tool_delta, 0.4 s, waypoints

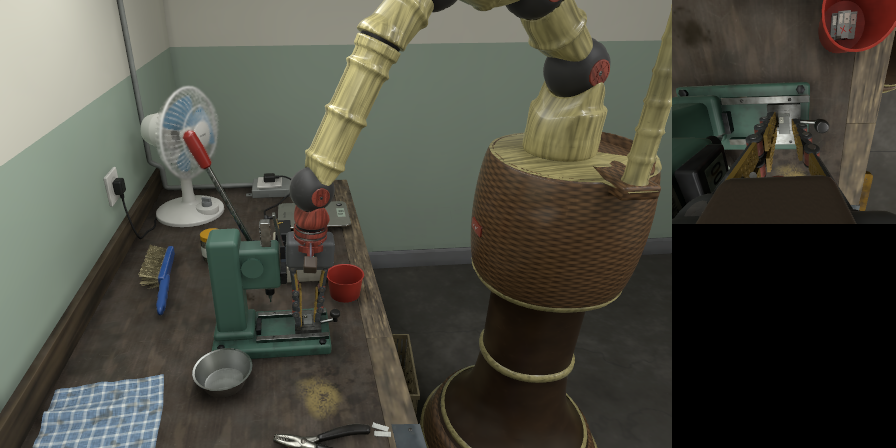R -59 638 823, -5 100 -1, 99 5 9, 25. Camera 702, 0 46 89, 100 0 0

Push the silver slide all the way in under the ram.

R501506474512500500500
